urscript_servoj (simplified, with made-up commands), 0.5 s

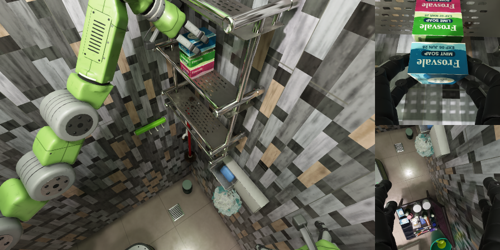R joints 8 56 66 8 136 150 132, 673 -206 1382, 28 24 -93, 94 -25 23, 126, tips 18 -74 147, 18 74 147, -18 74 147, -18 -74 147. L joints 16 101 19 22 150 120 39, 757 336 1601, 70 0 -71, 0 100 0, 58, tips 19 37 146, 18 -37 146, -18 -37 146, -18 37 146. Torso joints 837. Camera 465 -111 1892, 29 52 -80, 85 -53 -3
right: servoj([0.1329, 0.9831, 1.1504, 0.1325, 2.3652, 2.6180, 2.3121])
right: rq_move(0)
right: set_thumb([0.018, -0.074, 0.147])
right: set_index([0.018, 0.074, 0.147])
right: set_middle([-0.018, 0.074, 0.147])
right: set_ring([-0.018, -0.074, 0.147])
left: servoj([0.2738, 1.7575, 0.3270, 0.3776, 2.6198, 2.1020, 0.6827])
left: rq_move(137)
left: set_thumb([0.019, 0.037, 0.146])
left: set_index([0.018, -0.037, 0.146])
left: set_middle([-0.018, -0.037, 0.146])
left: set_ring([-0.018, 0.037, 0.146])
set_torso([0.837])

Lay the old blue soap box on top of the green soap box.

left: servoj([0.2700, 1.7503, 0.3325, 0.3750, 2.6096, 2.1095, 0.6779])
left: rq_move(168)
left: set_thumb([0.019, 0.030, 0.146])
left: set_index([0.018, -0.025, 0.145])
left: set_middle([-0.018, -0.025, 0.145])
left: set_ring([-0.018, 0.026, 0.145])
